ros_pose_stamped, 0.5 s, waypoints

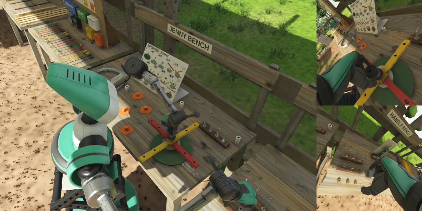R 556 -442 284, 0 0 -100, 100 9 0, 42, tips 15 7 125, 15 86 125, 6 43 74, -10 41 65, -21 39 59. L 457 39 165, 0 0 -100, 5 -100 0, 35, tips 15 -13 124, 15 -81 125, 6 -44 74, -10 -40 66, -21 -39 60. Base. Camera 199 -746 1081, 17 72 -67, 97 -22 0
right_pose: {position: {x: 0.5556, y: -0.4417, z: 0.2835}, orientation: {x: 0.673, y: 0.739, z: 0.000, w: 0.003}}
right_gripper: {position: 0.0422}
right_thumb: {thumb_x: 0.0150, thumb_y: 0.0074, thumb_z: 0.1245}
right_index: {index_x: 0.0147, index_y: 0.0860, index_z: 0.1251}
right_middle: {middle_x: 0.0062, middle_y: 0.0432, middle_z: 0.0743}
right_ring: {ring_x: -0.0098, ring_y: 0.0407, ring_z: 0.0655}
right_little: {little_x: -0.0210, little_y: 0.0394, little_z: 0.0593}
left_pose: {position: {x: 0.4568, y: 0.0385, z: 0.1653}, orientation: {x: -1.000, y: -0.027, z: -0.002, w: 0.002}}
left_gripper: {position: 0.0348}
left_thumb: {thumb_x: 0.0150, thumb_y: -0.0127, thumb_z: 0.1245}
left_index: {index_x: 0.0145, index_y: -0.0811, index_z: 0.1255}
left_middle: {middle_x: 0.0064, middle_y: -0.0438, middle_z: 0.0742}
left_ring: {ring_x: -0.0096, ring_y: -0.0403, ring_z: 0.0659}
left_little: {little_x: -0.0211, little_y: -0.0388, little_z: 0.0597}
base: {forward: 0.0000, left: 0.0000, turn_left: 0.000}

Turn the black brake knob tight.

right_pose: {position: {x: 0.5559, y: -0.4417, z: 0.2832}, orientation: {x: 0.673, y: 0.739, z: 0.000, w: 0.003}}
right_gripper: {position: 0.0417}
right_thumb: {thumb_x: 0.0150, thumb_y: 0.0075, thumb_z: 0.1245}
right_index: {index_x: 0.0147, index_y: 0.0862, index_z: 0.1251}
right_middle: {middle_x: 0.0062, middle_y: 0.0432, middle_z: 0.0744}
right_ring: {ring_x: -0.0099, ring_y: 0.0407, ring_z: 0.0653}
right_little: {little_x: -0.0207, little_y: 0.0394, little_z: 0.0593}
left_pose: {position: {x: 0.4565, y: 0.0395, z: 0.1656}, orientation: {x: -0.999, y: -0.042, z: 0.000, w: -0.002}}
left_gripper: {position: 0.0186}
left_thumb: {thumb_x: 0.0150, thumb_y: -0.0219, thumb_z: 0.1245}
left_index: {index_x: 0.0145, index_y: -0.0708, index_z: 0.1255}
left_middle: {middle_x: 0.0065, middle_y: -0.0438, middle_z: 0.0743}
left_ring: {ring_x: -0.0097, ring_y: -0.0404, ring_z: 0.0651}
left_little: {little_x: -0.0209, little_y: -0.0387, little_z: 0.0597}
base: {forward: 0.0001, left: 0.0000, turn_left: 0.000}
